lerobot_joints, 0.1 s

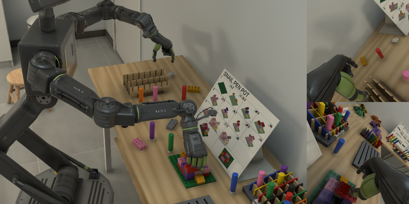R joints 76 34 -76 53 40 -86 89, 645 -400 88, -1 0 -100, 36 -93 -1, 27, tips 16 18 125, 15 75 125, 7 44 74, -10 40 66, -22 39 59. L joints 81 66 -77 115 61 -71 51, 502 279 182, -1 0 -100, -100 1 1, 50, tips 15 -3 125, 15 -92 125, 7 -44 74, -10 -41 66, -21 -39 60. Torso joints 371. Base. Camera 511 -1603 1143, -3 84 -54, 100 4 2
{"right_j1.pos": 75.5, "right_j2.pos": 33.7, "right_j3.pos": -76.1, "right_j4.pos": 52.8, "right_j5.pos": 40.2, "right_j6.pos": -85.9, "right_j7.pos": 89.0, "right_grip.pos": 28, "right_thumb_x.pos": 15.6, "right_thumb_y.pos": 17.7, "right_thumb_z.pos": 125.2, "right_index_x.pos": 15.1, "right_index_y.pos": 75.3, "right_index_z.pos": 125.4, "right_middle_x.pos": 6.5, "right_middle_y.pos": 43.9, "right_middle_z.pos": 74.2, "right_ring_x.pos": -9.7, "right_ring_y.pos": 40.2, "right_ring_z.pos": 65.9, "right_little_x.pos": -21.6, "right_little_y.pos": 38.7, "right_little_z.pos": 59.1, "left_j1.pos": 80.6, "left_j2.pos": 65.8, "left_j3.pos": -76.6, "left_j4.pos": 114.7, "left_j5.pos": 60.8, "left_j6.pos": -71.4, "left_j7.pos": 50.8, "left_grip.pos": 52, "left_thumb_x.pos": 15.2, "left_thumb_y.pos": -2.6, "left_thumb_z.pos": 124.7, "left_index_x.pos": 15.0, "left_index_y.pos": -91.7, "left_index_z.pos": 125.4, "left_middle_x.pos": 6.6, "left_middle_y.pos": -43.8, "left_middle_z.pos": 74.4, "left_ring_x.pos": -9.9, "left_ring_y.pos": -40.6, "left_ring_z.pos": 66.4, "left_little_x.pos": -21.0, "left_little_y.pos": -39.4, "left_little_z.pos": 59.9, "t1.pos": 371.1, "forward.pos": 0.0, "left.pos": 0.0, "turn_left.pos": 0.0}

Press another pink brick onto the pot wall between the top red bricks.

{"right_j1.pos": 76.1, "right_j2.pos": 33.9, "right_j3.pos": -77.0, "right_j4.pos": 53.0, "right_j5.pos": 40.7, "right_j6.pos": -86.0, "right_j7.pos": 89.2, "right_grip.pos": 28, "right_thumb_x.pos": 14.6, "right_thumb_y.pos": 17.9, "right_thumb_z.pos": 124.5, "right_index_x.pos": 15.1, "right_index_y.pos": 75.9, "right_index_z.pos": 125.3, "right_middle_x.pos": 6.6, "right_middle_y.pos": 43.3, "right_middle_z.pos": 73.6, "right_ring_x.pos": -9.7, "right_ring_y.pos": 40.2, "right_ring_z.pos": 65.6, "right_little_x.pos": -21.4, "right_little_y.pos": 38.7, "right_little_z.pos": 59.1, "left_j1.pos": 80.6, "left_j2.pos": 65.9, "left_j3.pos": -76.6, "left_j4.pos": 114.8, "left_j5.pos": 60.7, "left_j6.pos": -71.4, "left_j7.pos": 50.9, "left_grip.pos": 52, "left_thumb_x.pos": 15.1, "left_thumb_y.pos": -2.7, "left_thumb_z.pos": 124.7, "left_index_x.pos": 14.9, "left_index_y.pos": -92.6, "left_index_z.pos": 125.3, "left_middle_x.pos": 6.6, "left_middle_y.pos": -43.8, "left_middle_z.pos": 74.5, "left_ring_x.pos": -10.0, "left_ring_y.pos": -40.6, "left_ring_z.pos": 66.4, "left_little_x.pos": -21.7, "left_little_y.pos": -39.5, "left_little_z.pos": 59.4, "t1.pos": 371.4, "forward.pos": -0.1, "left.pos": 0.1, "turn_left.pos": 0.0}
